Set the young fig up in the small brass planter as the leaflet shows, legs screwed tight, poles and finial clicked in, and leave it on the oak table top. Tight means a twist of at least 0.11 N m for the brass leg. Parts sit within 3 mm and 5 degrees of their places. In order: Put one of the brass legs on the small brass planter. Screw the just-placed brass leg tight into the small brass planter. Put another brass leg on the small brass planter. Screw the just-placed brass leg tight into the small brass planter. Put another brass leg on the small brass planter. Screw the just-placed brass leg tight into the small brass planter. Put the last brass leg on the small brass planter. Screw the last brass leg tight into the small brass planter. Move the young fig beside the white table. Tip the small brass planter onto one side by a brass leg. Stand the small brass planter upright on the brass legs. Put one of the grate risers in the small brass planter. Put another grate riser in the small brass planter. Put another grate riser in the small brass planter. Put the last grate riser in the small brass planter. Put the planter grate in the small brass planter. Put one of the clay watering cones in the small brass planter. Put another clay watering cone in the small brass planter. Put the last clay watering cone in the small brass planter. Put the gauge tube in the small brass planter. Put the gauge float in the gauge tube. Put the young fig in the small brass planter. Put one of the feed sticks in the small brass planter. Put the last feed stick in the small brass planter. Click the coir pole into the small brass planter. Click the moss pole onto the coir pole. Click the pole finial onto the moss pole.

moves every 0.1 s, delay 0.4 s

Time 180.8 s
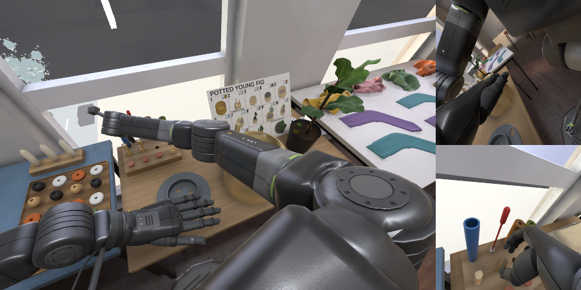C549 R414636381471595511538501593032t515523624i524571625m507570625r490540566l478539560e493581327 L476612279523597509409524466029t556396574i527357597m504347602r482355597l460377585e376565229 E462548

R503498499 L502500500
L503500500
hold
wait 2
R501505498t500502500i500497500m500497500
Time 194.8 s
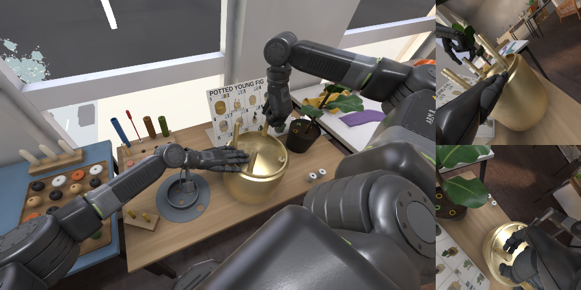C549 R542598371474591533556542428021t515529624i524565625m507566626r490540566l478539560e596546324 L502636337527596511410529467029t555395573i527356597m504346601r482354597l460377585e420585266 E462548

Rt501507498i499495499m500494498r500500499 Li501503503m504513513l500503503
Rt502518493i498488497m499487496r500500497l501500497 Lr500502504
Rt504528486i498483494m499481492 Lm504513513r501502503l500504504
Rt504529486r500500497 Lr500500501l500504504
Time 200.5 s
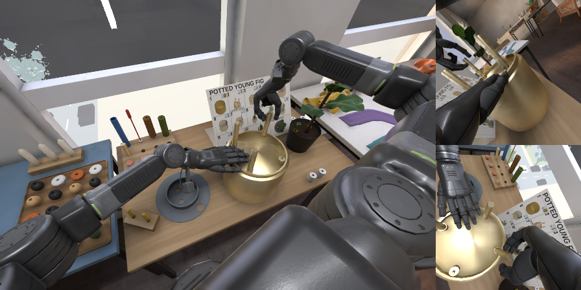C549 R542598371539591485416542534026t515526624i523567625m506568625r490541565l478539559e600547320 L502635337527595513410530467029t555397574i527357597m504347603r482356598l460377585e420585266 E462548

R500499498500443500500 Lm504515513l499499497
R501500499500443500500 Lt494498500l499499497
R501499499500444500500 Li500501502l499498496
R502500499500444499500e497498505 Ll499499496
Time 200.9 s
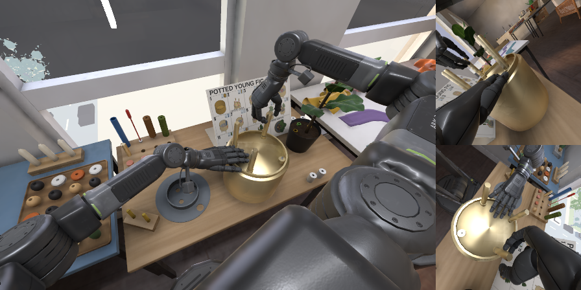C550 R543598371538591519418542461026t515526624i523567625m506568625r490540566l478539560e598548323 L502635337527596512410529468029t555396574i527357597m504347602r482355597l460376584e420585265 E462548

R502500500500443499500 Lm504515514l499498496
R501499501500443500500 Li500501501l499498495
R501500500499443500500 Ll499498495
R501499501500452499500 L498510499r500502502l499498495
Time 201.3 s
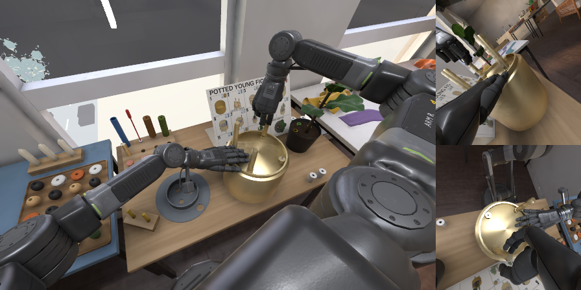C550 R542598371512591541473542414026t515526624i523567625m506568625r490540566l478539560e596548325 L502635337527596512410529467029t555396574i527356597m504347602r482355597l460375583e420585265 E462548

R501499501500463499500 Ll499498494
R500499501500477500500 Lr500502501l499498494
Lt494499501r500501500l499498494
R499500500 Lm503516515l500501501
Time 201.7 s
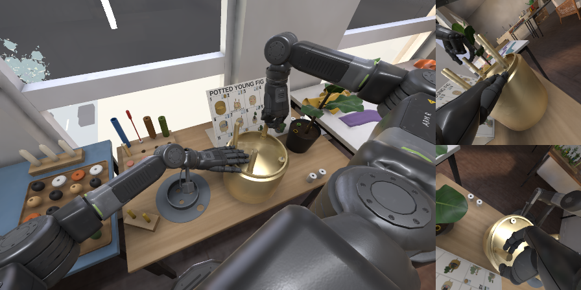C549 R542598372480591537542542419026t515526624i523567625m506568625r490540566l478539560e596548325 L502636337527596511410529467030t555396574i527356596m505346601r482355597l459374581e420585265 E462548

Lr500501501l501502503
Lm503517516r500499500l501502503
R499499500500499500500t500502500i500496500m500496500 Lt493498501i500502502r500499500l501502503
R499499500500496500500t500508500i500495500m500495500 Lr500501501l500502503
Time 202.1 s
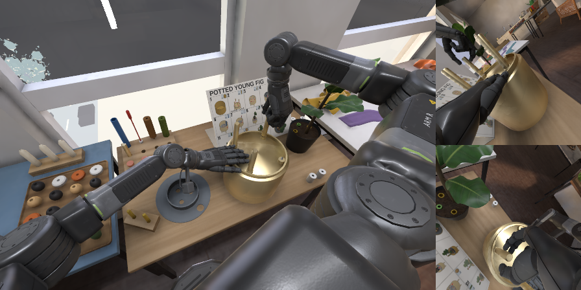C549 R542598372473591533557542430026t515526624i523567625m506568625r490540566l478539560e596548325 L502636337527595511410530467030t556396574i527356596m505346601r482355597l459373580e420586265 E462548

R500499500500495500500t500509501i500495500m500495500 Lr500501501l500502502
Rt500502499i500498499m500497498 Ll500502502
R499500501500502500500t501509496i499494498m500493497r500501498l501500498 Ll500501501
R498500501500513500500t503521490i498488496m499487494r500500497 Ll500502502
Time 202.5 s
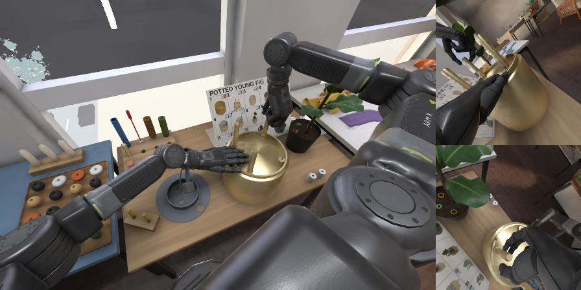C549 R542598371472591532559542431022t515529624i524565626m506566626r490540566l478539560e596548325 L502636337527595512410530467030t556396574i527357597m505346602r482355597l460375583e420586265 E462548

R498499500500525500500t503526488i498486495m499485493r500500497l501500497 Li499502502
R497499500500540500500t503525489r500500497 Lt494499501m503517516l500502502
R496499500501549500500t503527488i498486495m500482492r500500497l500500498
R496499501501554500500t503526489r500500497l500500498
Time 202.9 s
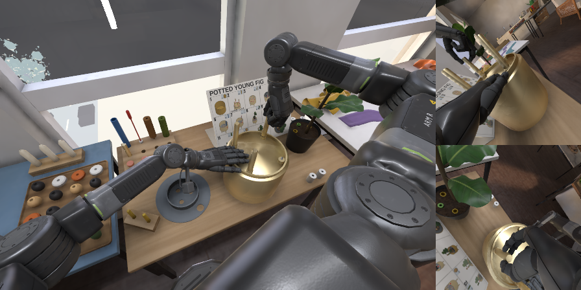C549 R542598371473591532558542430015t515533623i524563625m506565625r490540565l479539559e596548324 L502636337527595511410530467030t555396574i527356597m505346601r482355597l460376584e420586266 E462548

R497499501501554500500r500500497l500501498 Lt493498501m503517515
R497499502501554500500 Lt492498501
R498499503501554500500t503527488r500501497l500501498 Lt493498501
R498499503502554500500 Lm503517515
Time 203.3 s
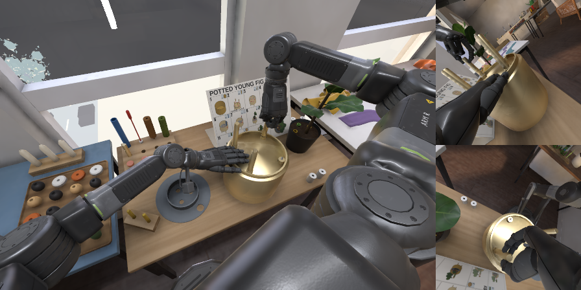C549 R542598371500591541500541409013t515534623i524560624m507565625r490540561l479540555e595548326 L502636337528595511410530467030t555396574i526357597m504346602r482355597l460378586e420586266 E462548

R499500503502554500500 Li500502503
R499499503501555499500m498481492r499501499l500501498 Ll500501500
R500499503501555499500 Li500502502
R500500503501555499500 Li500501502l500501501
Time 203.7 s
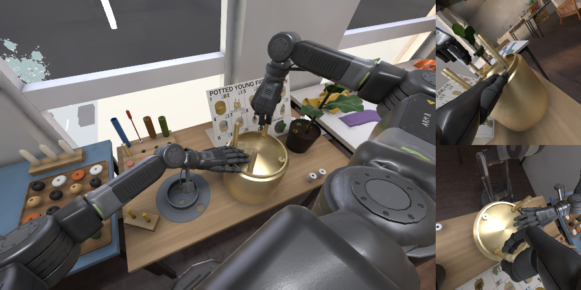C549 R542598371529591529437541434013t515534623i524560624m507565625r490541557l479541553e596548325 L502636337528595511410530467030t555396574i526357597m504346602r482355597l460378586e421586266 E462548

R501500503501554499500r500502499 Li500502502
R501500503501554499500 Lm503518516
R502500503500554498500 Li500501501
R502500502500554498500 Li500502502
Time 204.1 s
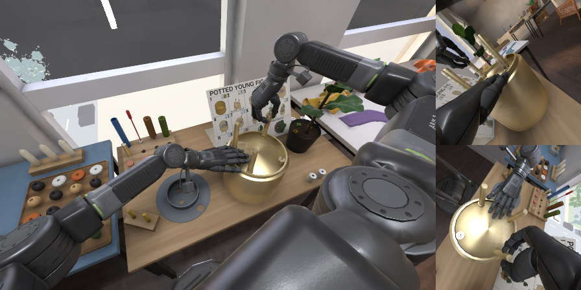C549 R542598371541591500409541499013t515534623i524560624m506564625r490542556l478542551e599548322 L502636337528595511410530467030t555396574i527356597m504346602r482355597l460379586e421586266 E462548

R503500502500554498500 Lt494499501l500501501
R503500501500554499500
R503500500499554499500
R503500500499554499500 Lt493498501
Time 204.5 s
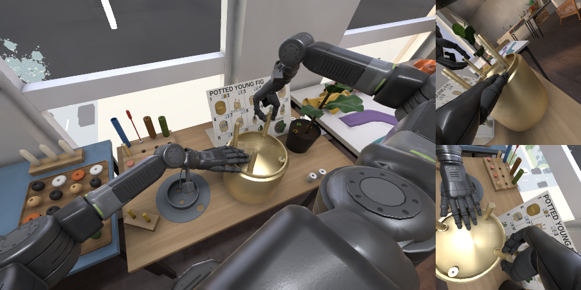C549 R542598371532591474428541556013t515534623i524560624m505564625r490543556l478542551e601547319 L502636337528595511410530467030t555396574i527356597m504346602r482355597l460378586e421586266 E462548

R503500499498555499500
R503500498498554499500
R502500498498554500500 Ll500500501
R501500497499554500500
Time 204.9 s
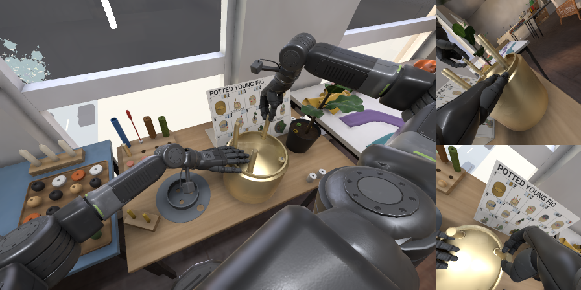C549 R542599371504591459489541590013t515534623i524560624m505564625r490543556l478542551e603546317 L502636337528595511410530467030t556396575i527357597m504347602r482355597l460379586e421586265 E462548

R501500497499552500500 Ll500500501
R500500497498541500500 Lt493498500l500499500
R499500498498529500500 Li500501502l500499499
R499500499499515501500 Ll500501501
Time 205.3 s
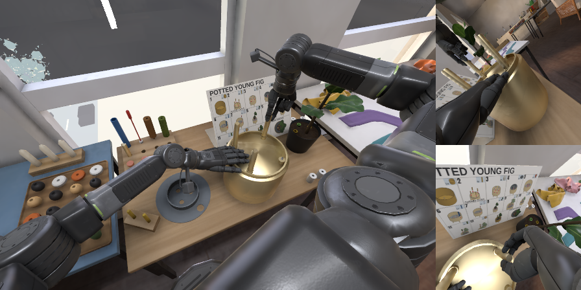C549 R542599371474591468555541572013t515534623i524560624m505564625r490543556l478542551e602546318 L502636337528595511410530467030t555396575i527357597m504347602r482355597l460378586e421586265 E462548

R499500499499505501500 Li500501501
Rt503526489i497488496 Li500501501m503518516
Rt502525489i498489496m500483492 Ll499500500
R499499500500500500500t503527488i498488495m500482492 Li500501501
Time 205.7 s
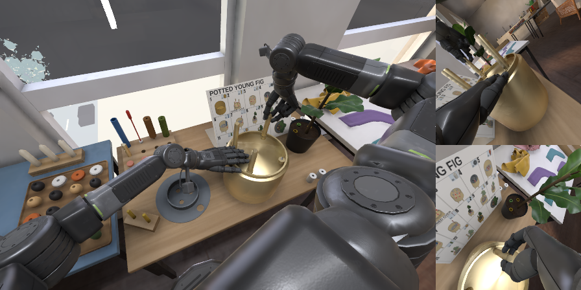C549 R542599371462591486585541533012t515534623i524560624m505564625r490543556l478542551e600547320 L502636337528595512410530467030t555396574i527356597m504347602r482355597l460376584e420586265 E462548

Li500501500l500502502
Rt502527488 Lt493498501l500502502
Ri497488496 Li500502502
Li500501502m503518517
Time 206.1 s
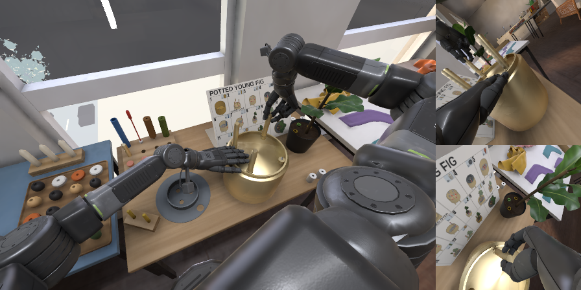C549 R542599371462591486586540532012t516534623i524560624m506564625r490543556l478542551e600547321 L502636337528595512410530467030t555396574i527356597m504347602r482355597l460376584e420586265 E462548

R499499500500501501500t501514495i499494498m500491496
R499500499499504502500t501500500i501500500m500499500 Li500502502l500501501
R499500499499498502500t500499500i500501500m500501500 Lm503517516
R498500500499486501500t500499500i500501500m500502500
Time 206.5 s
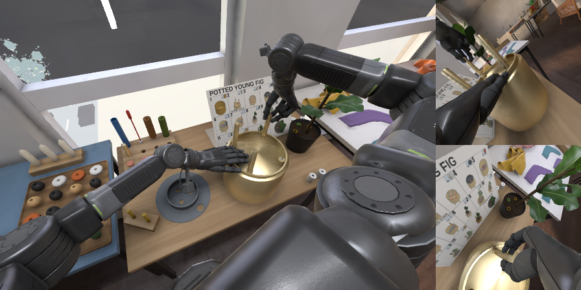C549 R542599371462592486586540532013t516534623i524560625m506564625r490543556l478542551e599547321 L502636337528595511410530467030t555396574i527356596m504346602r482355597l460377585e420586265 E462548

R498500501500471501500t500498500i500502500m500503500 Lt494498501m503516515
R498500501500457501500t500497500i500502500m500503500 Li500502502
R498499501500449500500i500502499m500503500 Lt495499501i500502503
R497499501500447500500m500501500 Lt491498501
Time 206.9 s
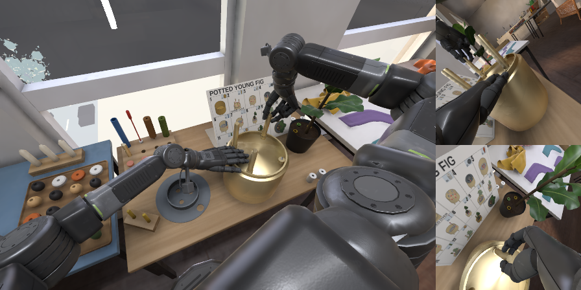C549 R542599371462591483583542537016t516532623i525562625m506565625r490543556l478542551e600547320 L502636337528595512410530467030t555396574i527357597m504346602r482355597l460377585e420586265 E462548

R497499501500446500500i499501499 Lt495499501
R497500501500446500500i499500500 L498510499t494499501i500502502
R497500501500446500500i500499500
R497499500501445500500 Lt494498500m503516514
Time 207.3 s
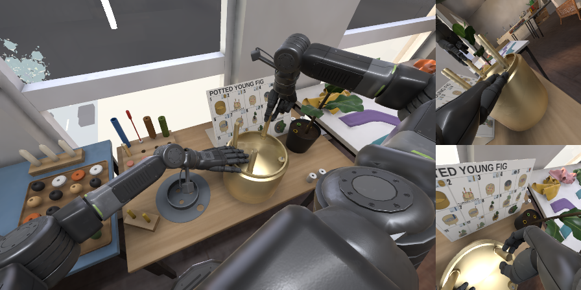C549 R542599371477591464549542576022t516530623i525565624m506568625r490543556l478542551e601546319 L502636337528595511410530467030t555396574i527357597m504346602r482355597l460377585e420586265 E462548

R497499499501446500500
R497500498500446500500 Lm503517515
R498500498500446500500 Lm502518515
R499500498500446500500t500499500r500499501l500500501
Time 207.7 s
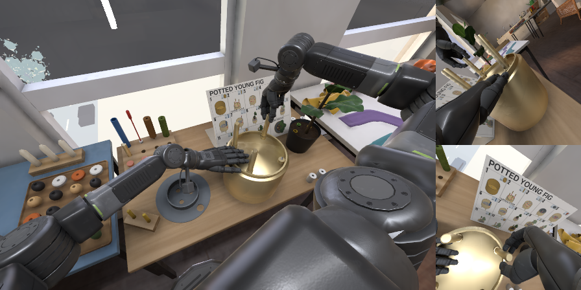C549 R542599371513591460473542586022t516529623i525565624m506568625r490543556l478542551e602546318 L502636337528595511410530467030t555396575i527357597m504346602r482355597l460377585e420586265 E462548

R499499498500445500500t500498500i500501501r500498502l500499502
R499499498500446500500r500499502 Lm503519516r500501501
R499499498500446500500
R499500498500445500500r500500502l501499502
